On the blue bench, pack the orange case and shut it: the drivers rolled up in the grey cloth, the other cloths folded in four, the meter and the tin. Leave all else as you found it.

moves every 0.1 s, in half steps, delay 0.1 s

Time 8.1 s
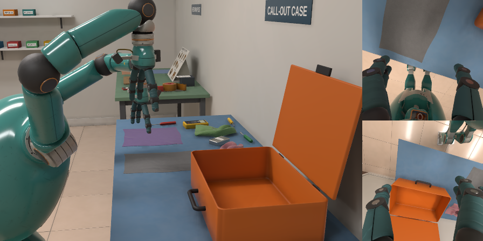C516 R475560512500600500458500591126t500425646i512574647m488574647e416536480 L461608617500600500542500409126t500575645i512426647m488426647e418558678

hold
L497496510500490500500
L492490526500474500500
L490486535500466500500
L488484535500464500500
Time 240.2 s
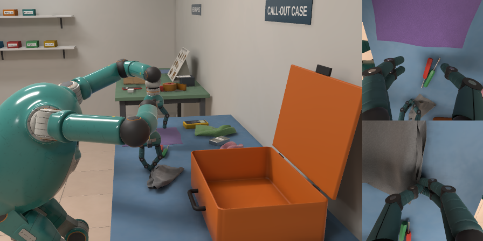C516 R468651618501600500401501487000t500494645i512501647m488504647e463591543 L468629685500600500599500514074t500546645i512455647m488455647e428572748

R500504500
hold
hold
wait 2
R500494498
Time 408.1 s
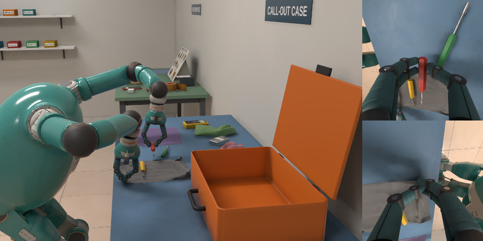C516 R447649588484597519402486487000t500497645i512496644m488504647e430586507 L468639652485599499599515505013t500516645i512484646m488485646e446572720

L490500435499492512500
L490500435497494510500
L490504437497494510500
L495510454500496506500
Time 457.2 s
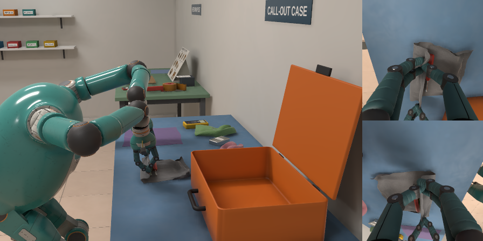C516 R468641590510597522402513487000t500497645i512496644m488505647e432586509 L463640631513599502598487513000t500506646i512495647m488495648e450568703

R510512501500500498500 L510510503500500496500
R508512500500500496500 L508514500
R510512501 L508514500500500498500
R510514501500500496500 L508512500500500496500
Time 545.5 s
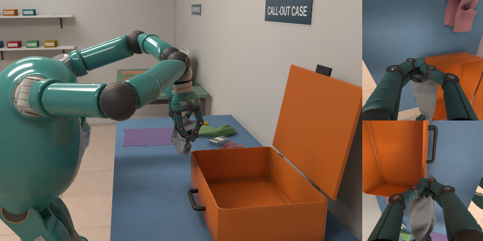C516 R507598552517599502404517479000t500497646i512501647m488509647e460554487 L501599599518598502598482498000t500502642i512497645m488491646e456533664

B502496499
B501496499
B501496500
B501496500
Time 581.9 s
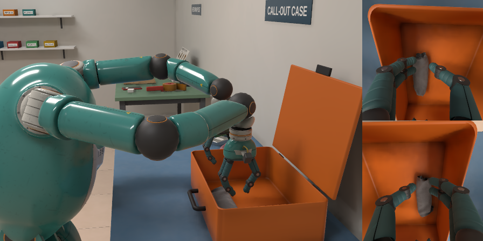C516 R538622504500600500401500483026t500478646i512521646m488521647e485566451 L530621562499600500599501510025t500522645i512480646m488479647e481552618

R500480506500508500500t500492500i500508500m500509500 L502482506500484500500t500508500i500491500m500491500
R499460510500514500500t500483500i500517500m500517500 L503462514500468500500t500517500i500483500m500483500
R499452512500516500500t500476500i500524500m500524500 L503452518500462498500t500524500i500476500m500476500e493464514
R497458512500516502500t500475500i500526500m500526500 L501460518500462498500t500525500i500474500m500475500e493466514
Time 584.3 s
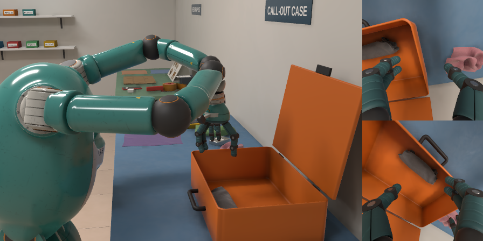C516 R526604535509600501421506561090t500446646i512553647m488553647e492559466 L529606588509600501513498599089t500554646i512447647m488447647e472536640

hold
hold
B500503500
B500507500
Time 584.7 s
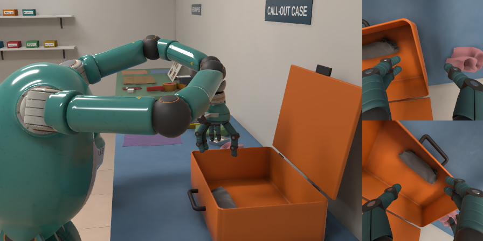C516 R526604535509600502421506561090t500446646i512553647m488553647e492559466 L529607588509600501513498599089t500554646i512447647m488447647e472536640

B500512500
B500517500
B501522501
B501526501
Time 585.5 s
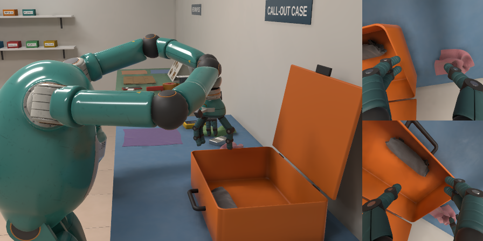C516 R525604553509600502421506561090t500446646i512553647m488553647e491559484 L527607606509600501513498599089t500554646i512447647m488447647e470536658

B501536501
B501537500
B500536500
B500534501
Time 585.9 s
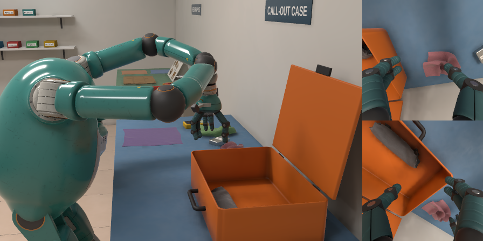C516 R523604569509600502421506561090t500446646i512553647m488553647e489559500 L526607622509600501512498599089t500554646i512447647m488447647e468536674

B500532501
B501530500
B501527500
B501523501
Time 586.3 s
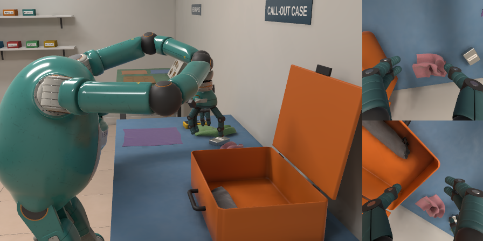C516 R521604583509600502421506561090t500446646i512553647m488553647e488559514 L524606636509600501512498599089t500554646i512447647m488447647e467536688

B500518501
B500513500
B500509500
hold
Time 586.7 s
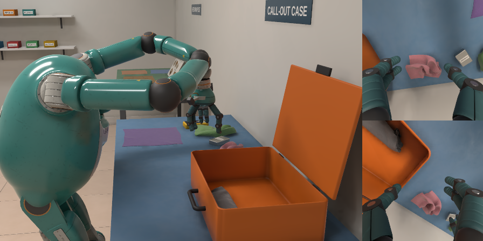C516 R520604592509600501421506560090t500446646i512553647m488553647e487559523 L523607645509600501512498599089t500554646i512447647m488447647e466536697

hold
hold
hold
hold
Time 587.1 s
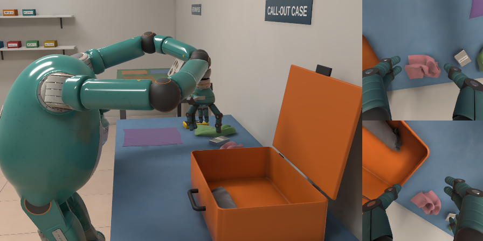C516 R520604593509600502420506560090t500446646i512553647m488553647e487559524 L523607646509600501512498599089t500554646i512447647m488447647e466536698

hold
R492500500500492500500t500509500i500493500m500494500 L508512496502516498500t500493500i500506500m500506500
R482500497498484502500t500514500i500488500m500488500 L518524493506530496500t500488500i500512500m500511500
R478502495498482502500i500488500 L520528493506536494500i500512500m500511500
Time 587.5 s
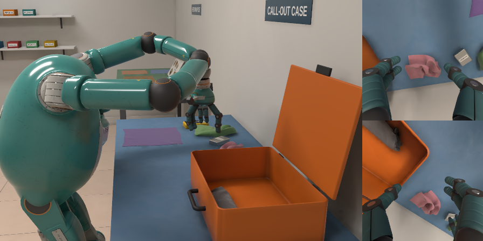C516 R520604593509600502419506558087t500448646i512552647m488552647e487559523 L524607646509600501517497599087t500553646i512448647m488448647e466537697

R478500497498482502500t500506500i500488500m500488500 L520526493506536494500t500493500i500512500m500511500
R478500497498482502500t500502500i500488500m500488500 L520526495506536494500t500496500i500512500m500512500
R480500497498482502500t500502500i500488500m500488500 L520528495506536494500t500497500i500512500m500512500
R480502497498484502500t500508500i500488500m500488500 L520528493506536494500t500493500i500512500m500512500
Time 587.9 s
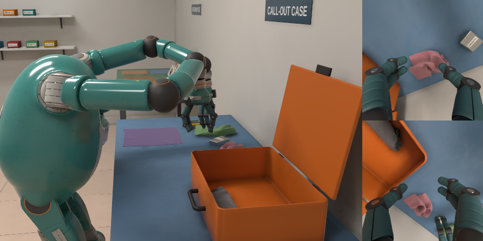C516 R515604592507600501412506546061t500459646i512537647m488538647e486559522 L528613644514599503543491590062t500542646i512463647m488462647e468541694

R478502497498484502500t500512500i500490500m500489500 L520526493506536494500t500489500i500511500m500511500
R478500497498482502500t500512500i500495500m500494500 L520528493506536494500t500488500i500505500m500506500
R480500497500482504500t500505500i500499500m500499500 L520528493506536494500i500501500m500501500
R482506497500484504500t500506499i500494499m500494499 L520528493506534494500t500495499i500506499m500506499
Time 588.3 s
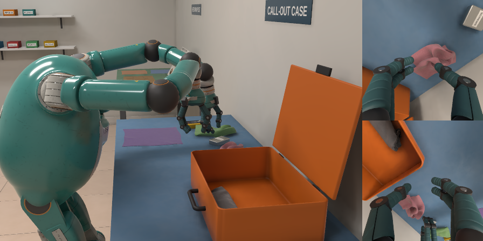C516 R510604591506600501406506534039t500470646i512525647m488525647e485559520 L533620643518598504565485574039t500532646i512475647m488475647e470545692

R482512495498486502500i500498500m500498500 L520530493508532492500t500497500i500502500m500502500
R482514493498486502500t500508498i500495499m500495499 L520532493508530492500t500495499i500504499m500505499
R482514493500486504500t500502500i500501500m500501500 L520530493508530492500t500487497i500508498m500509498
R484514493500486504500m500501500 L520532493510530495500t500498500i500501500m500501500
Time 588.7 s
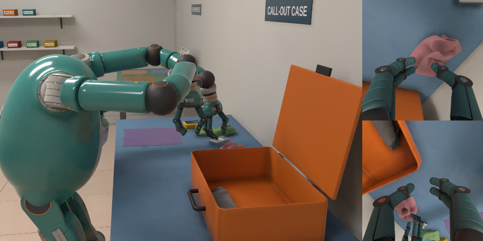C516 R506606590504600500403504523029t500476645i512522646m488522646e485560518 L538626641524597504581478555031t500526645i512478646m488478647e472550689

R484514493500486502500 L520532495510530495500i500497501m500497501
R482514493500486502500 L520532495510530493500m500495501
R482514493500486504500 L520532495508530492500
R484514493498488504500 L520532493508530494500
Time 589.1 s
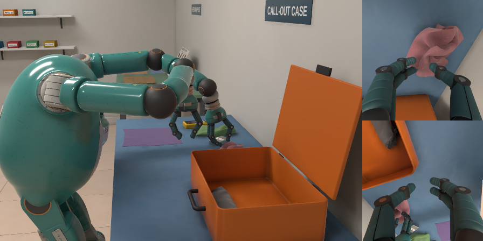C516 R502609589502600501401502512030t500476645i512523646m488523646e484562516 L542633640529595505590471533027t500523645i512478647m488478647e473554686

R484512493498488502500 L520530493508528494500
R490510495500492502500 L512526497506518496500
R498508498 L504522500
R500508500 L500518500
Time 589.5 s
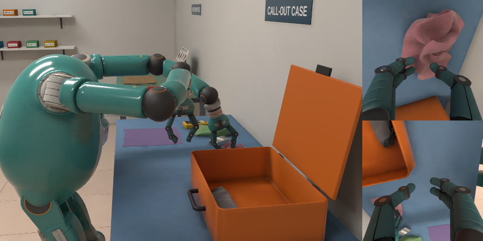C516 R499612587500600500400500504030t500476645i512523646m488523646e483563515 L546640639533594505593466513029t500523645i512477647m488477647e474559683

R500508502 L500518500
R500508502 L500520500
R500506500 L500518500
R500504500 L500510500
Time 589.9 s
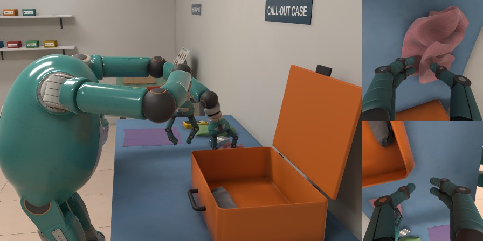C516 R499613587500600500400500504030t500476645i512523646m488523646e483564515 L546644639534594505593466513029t500523645i512477647m488477647e474562682

hold
hold
hold
L500504500
L500506500
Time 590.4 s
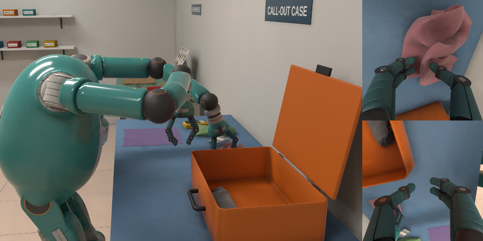C516 R499614587500600500400500504030t500476645i512523646m488523646e483564515 L546645639534594505593466513029t500523645i512477647m488477647e474563682

L500506500
L500506498
L500508498
L500508500
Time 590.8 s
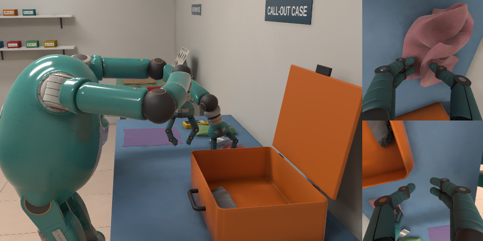C516 R499614587500600500400500504030t500476645i512523646m488523646e483564515 L546647639534594505593466513029t500523645i512477647m488477647e474563682

L500506500
L500506500
L500506500
L500506500
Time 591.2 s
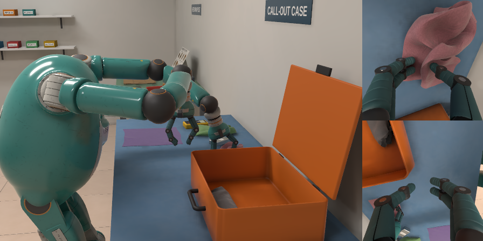C516 R499614587500600500400500504030t500476645i512523646m488523646e483564515 L546648639534594505593466513029t500523645i512477647m488477647e474564681

L500506498500502498500
L498508498
L500500500500500500500m500499500
hold
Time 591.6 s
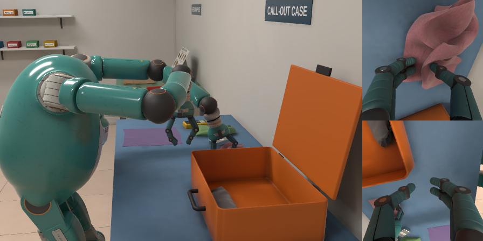C516 R499614587500600500400500504030t500476645i512523646m488523646e483564515 L546649639535594504593465512028t500523645i512479646m488479646e474565681

Lm500498501
Li500498500
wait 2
L498500500
L492500500i500498501m500498500
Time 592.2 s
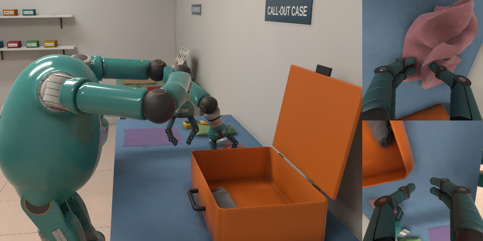C516 R499614587500600500400500504030t500476645i512523646m488523646e483564515 L546648639534594504593465512029t500524645i512477646m488478647e474565681

L484502499
L474502496i500499501
L468502496
L464502496
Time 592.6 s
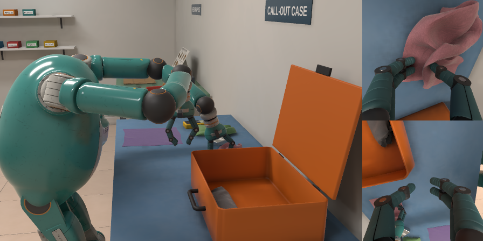C516 R499614587500600500400500504030t500476645i512523646m488523646e483564515 L542648638534594504593465512029t500524645i512477647m488477646e474563683

L464500494
L464500494
L464502494
L464500496
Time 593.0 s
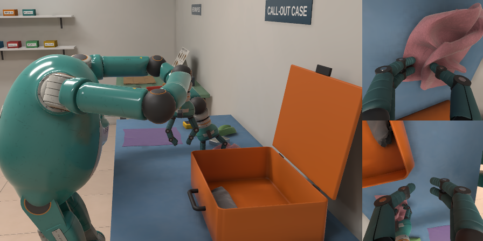C516 R499614587500600500400500504030t500476645i512523646m488523646e483564515 L534649637534594504593465512029t500524645i512478647m488477646e473561687

L464500496
L464502496i500498500m500499501
L464502496
L464500494
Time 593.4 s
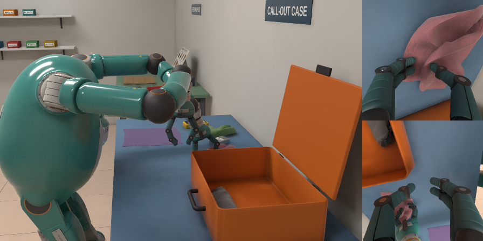C516 R499614587500600500400500504030t500476645i512523646m488523646e483564515 L526649636534594504593465512029t500524645i512478647m488477647e472559690

L464502494i500498500
L466502496i500498500
L464502496
L464502494
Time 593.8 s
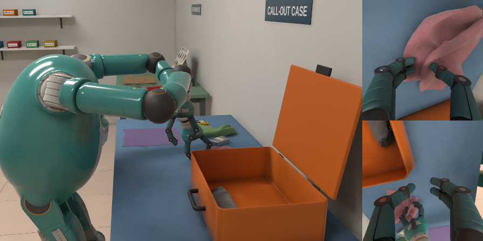C516 R499614587500600500400500504030t500476645i512523646m488523646e483564515 L518649635534594504593465512029t500524645i512477646m488477647e471558692

L464502494m500498500
L464502496
L464500496
L464500496i500498501
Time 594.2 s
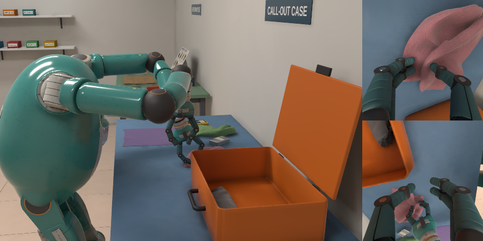C516 R499614587500600500400500504030t500476645i512523646m488523646e483564515 L510649634534594504593466512029t500524645i512477646m488477646e471558694

L464502494
L464502494i500499501
L464502494
L466500496
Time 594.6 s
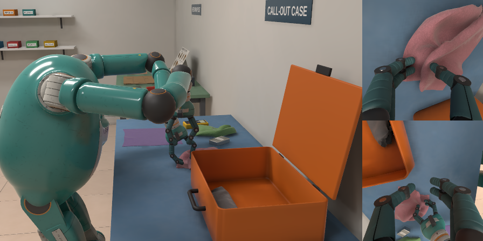C516 R499614587500600500400500504030t500476645i512523646m488523646e483564515 L502649633534594504593466512029t500524645i512477647m488477646e470558695

L464500494m500498501
L464502494
L466502494
L474502496
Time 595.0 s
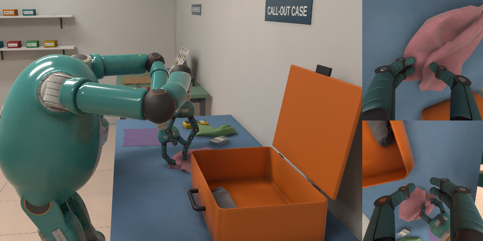C516 R499614587500600500400500504030t500476645i512523646m488523646e483564515 L494648631534594504593466512029t500524645i512477647m488477647e470559695

L482502499
hold
hold
hold
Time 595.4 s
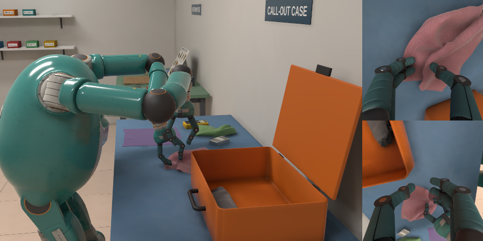C516 R499614587500600500400500504030t500476645i512523646m488523646e483564515 L491648631534594504593466512029t500524645i512477647m488477647e470559695

R504500504500498500500 L500486500500500502500
R506500506 L502470502500500506500
R506500506500498500500 L504462502500500508500m500500499
R506500506500496500500 L504462502498500508500i500501499m500501499
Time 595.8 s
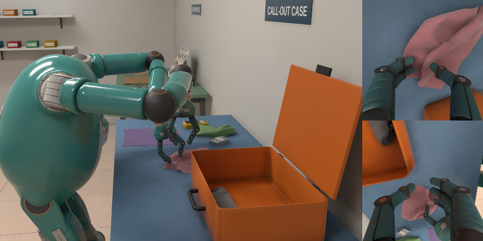C516 R500614588500600500400500503030t500476645i512523646m488523646e484564515 L491644631531595504594468512031t500524645i512476647m488476647e470557696

R508500508 L504464502498500508500e494468508
R509502511500496500500 L506464506500500508500m500501500
R519508523500494500500 L519464525499504512500
R528514538500492500500 L531466546499508516500
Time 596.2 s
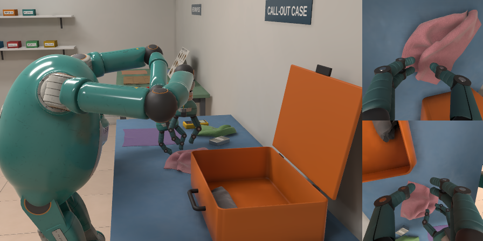C516 R502614590500600500400500500030t500476645i512523646m488523646e484564517 L492636633525597503596475512029t500524645i512477646m488477646e468550698

R533516546500492500500 L537466556499512518500
R535516546500492498500 L537466556499512518500
R535518544500490498500 L537466554499512516500
R534518542500490500500 L537466554501512516500
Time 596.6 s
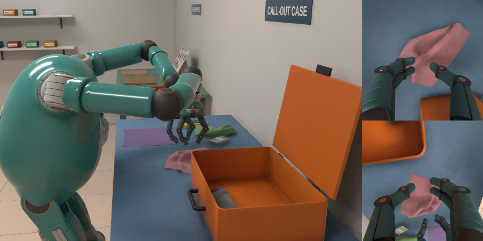C516 R509618600500600500400500494030t500476645i512523646m488523646e488566527 L500629645512599501599488504029t500524645i512477646m488477646e463546707

R533516544500492500500 L537466556501512518500
R534514542500492498500 L535468552499510516500
R521510525 L522482531499506510500
hold
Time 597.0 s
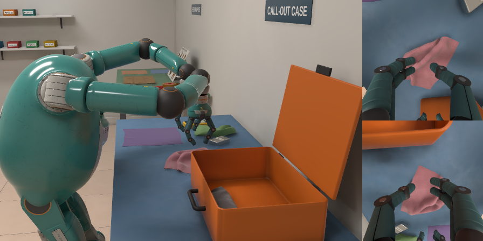C516 R516621609500600499401500487030t500476645i512523646m488523646e490568539 L507622656501600499600499497029t500524645i512477646m488477646e460544711

hold
L498500500
R500502500 L504502502
R502516500502512500500 L530518504500506500500
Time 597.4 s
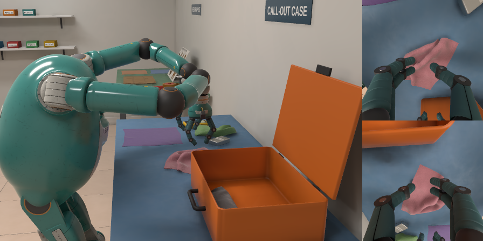C516 R516621609500600500401500487030t500476645i512523646m488523646e490568540 L508622656500600500600500496029t500524645i512477646m488477646e460544711

R504532498502526500500 L554534505500512500500
R506542494500532500500 L564540506500512500500
R504540496500532500500 L564538508500512498500
R504538496500532500500 L564540508500512498500
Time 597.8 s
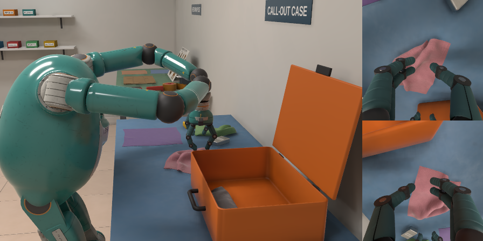C516 R517628609500600500400500506030t500476645i512523646m488523646e489571539 L519628657499600500599501488029t500524645i512477646m488477646e464550706

R504540496500532500500 L564540508502512498500
R504540496500532500500 L564540508502512498500
R504538496500528500500 L560538506500512498500
R502534498500518500500 L536536504
